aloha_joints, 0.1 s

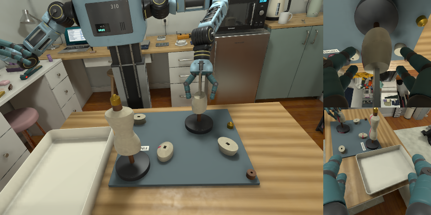R joints 25 48 8 108 -83 88 -134, 497 -255 1158, 40 75 -52, 91 -39 13, 112, tips 19 -66 131, 19 66 131, -19 66 131, -19 -66 131. L joints 40 95 -59 123 68 -43 -64, 456 363 951, 50 -11 -86, 22 97 1, 72, tips 19 45 131, 19 -43 131, -19 -44 131, -19 44 131. Torso joints 737. Base. Camera 1058 240 1322, -82 -4 -56, 1 100 -9
[0.691, 1.651, -1.029, 2.153, 1.189, -0.757, -1.121, 0.64, 0.019, 0.045, 0.131, 0.019, -0.043, 0.131, -0.019, -0.044, 0.131, -0.019, 0.044, 0.131, 0.434, 0.837, 0.147, 1.886, -1.448, 1.534, -2.341, 1.00, 0.019, -0.066, 0.131, 0.019, 0.066, 0.131, -0.019, 0.066, 0.131, -0.019, -0.066, 0.131, 0.737, 0.000, 0.000, 0.000]

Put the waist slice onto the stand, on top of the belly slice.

[0.691, 1.651, -1.029, 2.154, 1.190, -0.758, -1.121, 0.68, 0.019, 0.046, 0.131, 0.019, -0.047, 0.131, -0.019, -0.046, 0.131, -0.019, 0.047, 0.131, 0.434, 0.837, 0.148, 1.887, -1.447, 1.534, -2.341, 1.00, 0.019, -0.066, 0.131, 0.019, 0.066, 0.131, -0.019, 0.066, 0.131, -0.019, -0.066, 0.131, 0.737, 0.000, 0.000, 0.000]
